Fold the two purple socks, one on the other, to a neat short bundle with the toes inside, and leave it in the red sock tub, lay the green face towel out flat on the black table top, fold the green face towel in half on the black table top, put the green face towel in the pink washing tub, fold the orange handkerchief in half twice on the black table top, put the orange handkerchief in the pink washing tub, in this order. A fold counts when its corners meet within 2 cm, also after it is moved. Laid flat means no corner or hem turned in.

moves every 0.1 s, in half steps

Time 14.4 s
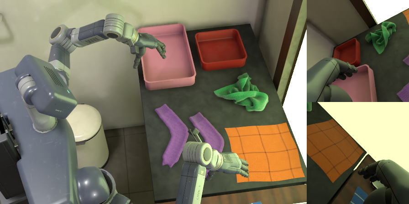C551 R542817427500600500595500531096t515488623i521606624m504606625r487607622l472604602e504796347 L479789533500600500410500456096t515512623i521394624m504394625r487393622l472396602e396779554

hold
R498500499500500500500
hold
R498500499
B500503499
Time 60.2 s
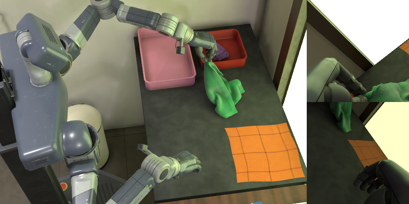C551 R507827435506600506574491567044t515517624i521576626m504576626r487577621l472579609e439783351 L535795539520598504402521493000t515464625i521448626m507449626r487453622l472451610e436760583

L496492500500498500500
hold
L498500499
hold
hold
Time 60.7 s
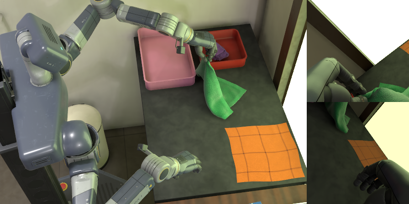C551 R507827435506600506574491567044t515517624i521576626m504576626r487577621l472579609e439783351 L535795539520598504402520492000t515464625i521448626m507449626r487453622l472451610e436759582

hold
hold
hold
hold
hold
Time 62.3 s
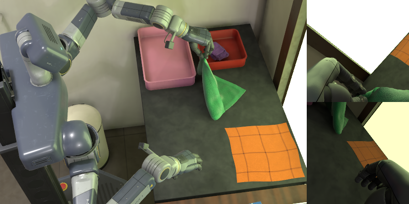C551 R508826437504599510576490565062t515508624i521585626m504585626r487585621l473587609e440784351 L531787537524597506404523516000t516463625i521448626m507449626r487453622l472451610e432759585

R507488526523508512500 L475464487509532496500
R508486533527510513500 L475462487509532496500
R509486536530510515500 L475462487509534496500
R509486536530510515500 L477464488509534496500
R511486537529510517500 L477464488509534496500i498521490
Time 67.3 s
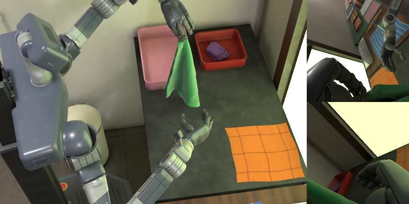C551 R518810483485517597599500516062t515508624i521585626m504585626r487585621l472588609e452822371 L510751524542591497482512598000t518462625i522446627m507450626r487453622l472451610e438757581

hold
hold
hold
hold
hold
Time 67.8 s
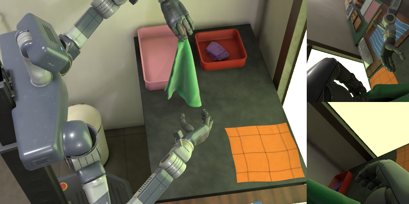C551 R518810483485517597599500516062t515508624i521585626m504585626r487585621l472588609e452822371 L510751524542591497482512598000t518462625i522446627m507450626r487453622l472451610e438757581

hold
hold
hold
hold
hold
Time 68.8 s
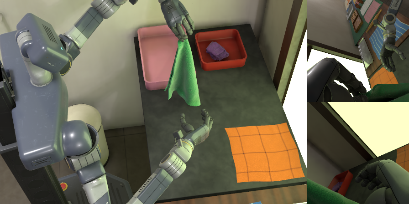C551 R518810483485517597599500516062t515508624i521585626m504585626r487585621l472588609e452822371 L510751524542591497482512598000t518462625i522446627m507450626r487453622l472451610e438757581

hold
hold
hold
hold
hold
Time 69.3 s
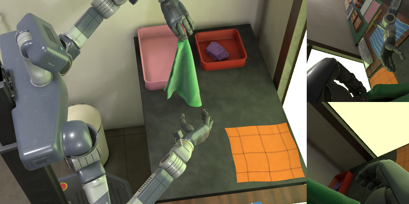C551 R518810483485517597599500516062t515508624i521585626m504585626r487585621l472588609e452822371 L510751524542591497482512598000t518462625i522446627m507450626r487453622l472451610e438757581

hold
hold
hold
hold
hold
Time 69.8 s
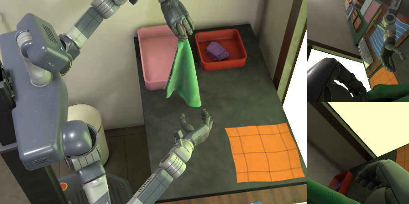C551 R518810483485517597599500516062t515508624i521585626m504585626r487585621l472588609e452822371 L510751524542591497482512598000t518462625i522446627m507450626r487453622l472451610e438757581

hold
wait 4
R484502510497508501500t500509500i500492500m500491500r500491500l500492500e495510506
R470504520497516501500t500504500i500499500m500499500r500494500l500494500e475542528
R461504528496520500500t500501500m500499500r500499500l500497500e451580562
R458506530494524499500t500504500i500495500m500494500r500495500l500497499e434598595
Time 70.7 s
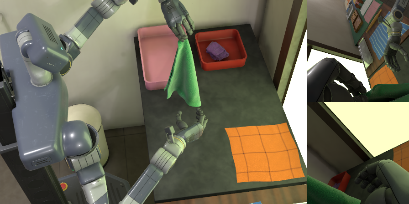C551 R514811487494519598600501506055t515513624i521582626m504582626r487580621l472582610e446831377 L510751524542591497482511598000t518462625i522446627m507450626r487453622l472451610e438757581

R457508532493528501500t500504500i500495500m500495500r500495500e426590606
R454510533493530501500m500495500r500495500e424572612
R453508535493530501500t500504500i500496500m500497500r500498500l500498500e431550597
R453504535493528501500t501510499i500494499m500496499e460526567
R453504535491528500500t500501500i500497500m500498500e491512540
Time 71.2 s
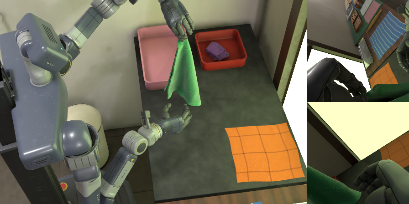C551 R503813496519525595598502479040t515519624i521575626m504575625r487575621l472578609e428847402 L510751524542591497482512598000t518462625i522446627m507450626r487453622l472451610e438757581

R451508536491528500500t500506499i500496499m500498499l500499500e508510538
R449508539494530499500t499497500i500501500m500501500e508514555
R459508542494530499500e493516575
R475508546496522500500
R491510545498514499500
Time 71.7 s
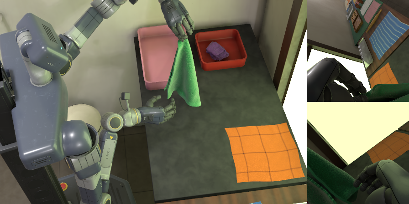C551 R493816507542530585589501455039t515520624i521574625m504574625r487575621l472577609e427851418 L510751524542591497482512598000t518462625i522446627m507450626r487453622l472451610e438757581

R507510539498506499500
R515508532e463498551
R514508525e466496541
R507506517e478496525
Re493498510
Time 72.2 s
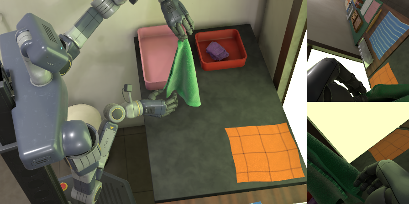C551 R495818516545531584588500453040t515519624i521574625m504574625r487575621l472577609e419850430 L510751524542591497482512598000t518462625i522446627m507450626r487453622l472451610e438757581

hold
hold
hold
hold
R499500497
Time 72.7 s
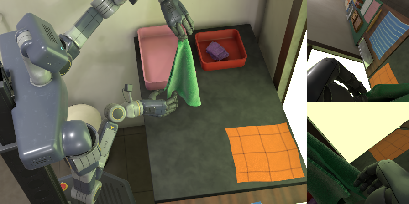C551 R496818516545531584588500453040t515519624i521574625m504574625r487575621l472577609e419850431 L510751524542591497482512598000t518462625i522446627m507450626r487453622l472451610e438757581

R500500496
hold
hold
hold
Rt500504500i500496500m500495500r500495500l500494500
hold
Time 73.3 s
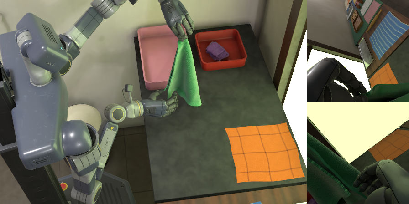C551 R496818515545531584588500453036t515521624i521572625m504572625r487572621l472574609e419850430 L510751524542591497482512598000t518462625i522446627m507450626r487453622l472451610e438757581

Rt500504500i500496500m500495500l500494500
Rt500503500i500496500m500495500r500496500l500495500
Rt500503500i500496500m500495500r500496500l500495500
Rt500503500i500496500m500495500r500496500l500495500
Rt500503500i500496500m500495500r500496500l500495500
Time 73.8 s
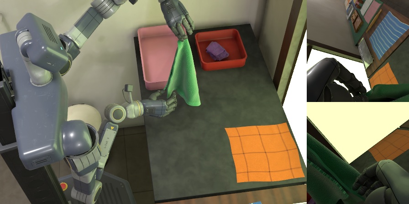C551 R496818515545531584588500453024t515526624i521566625m504565625r487566621l472566609e419850430 L510751524542591497482512598000t518462625i522446627m507450626r487453622l472451610e438757581

Rt500503500i500496500m500495500r500496500l500495500
Rt500504500i500496500m500495500r500496500l500495500
Rt500504500i500496500m500495500r500496500l501495500
Rt500504500i500496500m500495500r500496500l501495500
Rt500504500i500495500m500495500r500496500l500495500
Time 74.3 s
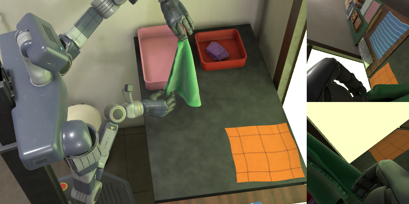C551 R496818515545531584588500453012t515531624i521560625m504557625r487560621l473558609e419850430 L510751524542591497482512598000t518462625i522446627m507450626r487453622l472451610e438757581

Rt500504500i500495500m500495500r500495500l500495500
Rt500504500i500495500m500495500r500495500l500496500
Rt500504500i500495500m500496500r500495500l500497500
Rt500504500i500495500m500495500r500495500l500495500
Rt500504500i500495500m500495500r500495500l500495500
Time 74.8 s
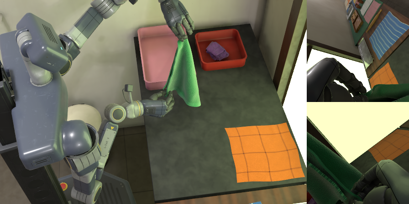C551 R496818515545531584588500453001t515535624i521553626m504550626r487553622l472551609e419850430 L510751524542591497482512598000t518462625i522446627m507450626r487453622l472451610e438757581

Rt500505500i500494499r500495500
Rt500506499i500494498r500495500
Rt500505499i500496499
Rt501515495i499491497m501494497
Rt502527489i498485494m501491495
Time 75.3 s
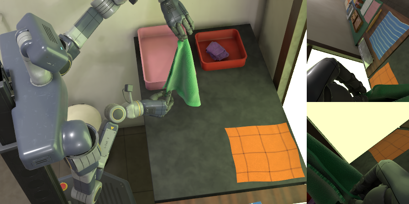C551 R496818515545531584588500453000t516536625i522551626m504549626r487547622l472549609e419850430 L510751524542591497482512598000t518462625i522446627m507450626r487453622l472451610e438757581

Rt504535483i497480491m502488494
Rt503535483
Rm502491495
hold
R499498497
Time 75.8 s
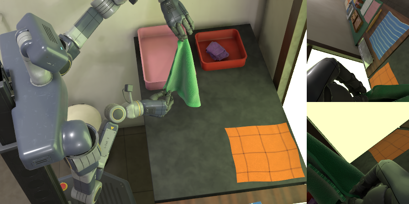C551 R496818515545531584588500453000t518537625i522550626m508548626r487547622l472549609e419850430 L510751524542591497482512598000t518462625i522446627m507450626r487453622l472451610e438757581

Ri497480491
hold
hold
hold
R497500496
hold
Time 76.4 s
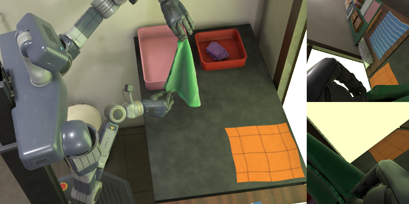C551 R496818515545531584588500453000t517537625i521550626m507548626r487547622l472549609e419850430 L510751524542591497482512598000t518462625i522446627m507450626r487453622l472451610e438758581

R499498497
hold
hold
R500498491 L497498496
R502496483 L499498493500498500500
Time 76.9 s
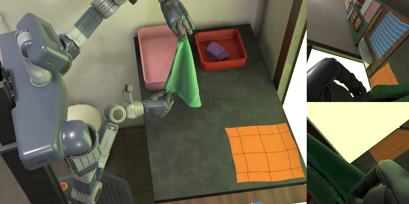C551 R496818515545531584588500453000t517537625i521550626m507548626r487547622l472549609e419850429 L510751524542591497482512598000t518462625i522446627m507450626r487453622l472451610e438757581

R505494469 L500498487498494499500
R507492450 L503498481497490501500
R511488429 L503498477496486503500
R515484411e566490401 L505498469496484503500
R525478401498500499500e559478396 L511500470494480504500
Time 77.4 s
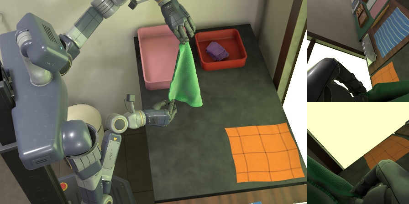C551 R499815500545531584588500453000t517537625i521550626m507548626r487547622l472549609e431850412 L511751520541591499472514595000t518462625i522447627m507450626r487453622l472451610e438756580

R534474401496500500500 L516500477494478504500
R537470418491496500500e511482447 L521502490494478504500
R539468446489494499500e489502504 L523504507494482504500
R539472463489494499500e502508528 L525504517495484502500
R538474470489494499500e542494501 L526506520495484502500
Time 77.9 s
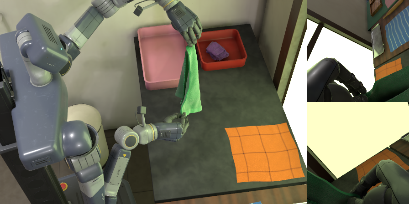C551 R509808480542537583590496457000t517537625i521550626m507548626r487547622l472549609e436847402 L517752518538593501455518587000t517462625i522447627m507450626r487453622l472451610e439755578

R546470472485494499500e598464457 L532508525496482503500
R557462475481492497500e621442447 L537508532496480503500
R564454481478490495500e618432457 L540510536494478504500
R564452485473488495500e610420459 L539514542494476504500
R560450492470486496500e602406462 L537518546494476504500
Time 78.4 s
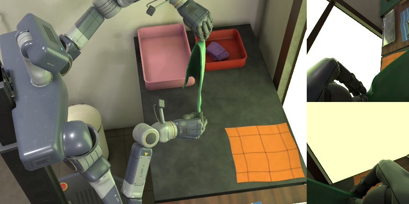C551 R523800475536550579593488465000t518537625i521551626m507548626r487547622l472549609e464832390 L526755526534594502440520577000t517462625i522447627m507450626r487453622l472451610e440755578

R554454496468484497500 L532520543492476503500
R547458499466484496500 L528520539494476504500
R540462505466484496500 L523520534494476504500e499502502
R537464507467484495500 L520522530494478504500e499502502
R536468509467484495500 L520522530495480502500e502504501
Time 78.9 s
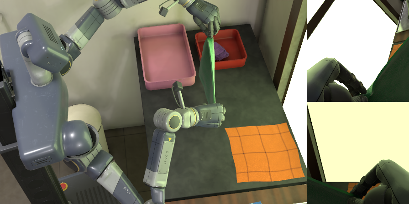C551 R536789474527572565596477485000t518537625i521551626m507548626r487547622l472549609e484807386 L535761537530595503423522560000t517462625i522447626m507450626r487453622l472451610e439757579

R536470509466484496500 L520522528495480502500
R534472508466484496500 L520520526495480502500
R534472508466484496500 L522520522496480504500
R534476508467484495500 L521520520496482504500
R536478509467484495500 L522518518496482503500
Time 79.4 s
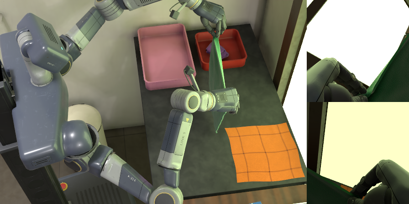C551 R546782476521588542596473509000t518537625i521551626m507547626r487547622l472549609e493788390 L541767544526597504413522544000t516462625i522447626m507449626r487453622l472451610e441758578

R536482509466484496500e520440523 L523518516496480503500
R534482508466484496500 L525518513495482502500
R534486508467486495500 L525520513495482502500i497522490
R532488507469486495500 L522520513496482503500
R527488505472488497500 L520514510496486503500
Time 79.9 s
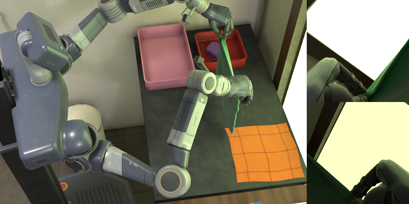C551 R557778479520597514591477533000t518537625i521551626m507547626r487547622l472549609e498774398 L549774547522597503406521526000t516462625i522447626m507449626r487453622l472451610e445759575

R521490502479490498500 L513510509497490501500
R515494501484494496500 L508508506500492500500
R510498498490496497500 L504504506500494500500
R504500496494498499500 L502500505
Rt501534483
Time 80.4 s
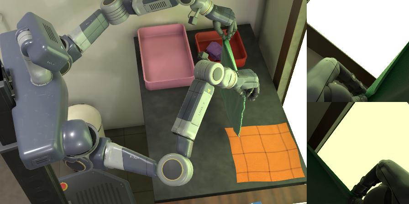C551 R561776480520598503588480542000t518537625i521551626m507547626r487547622l472549609e499769403 L552776548521598502404520520000t516462625i522447626m507449626r487453622l472451610e446759573

hold
L496498504
hold
hold
hold
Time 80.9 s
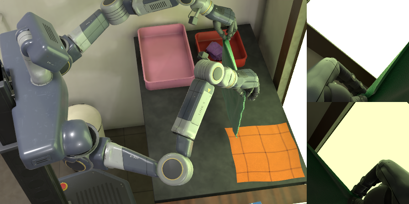C551 R561776480520598503588480542000t518537625i521551626m507547626r487547622l472549609e499768403 L552776548521598502404520520000t516462625i522447626m507449626r487453622l472451610e446759573

hold
hold
hold
hold
hold
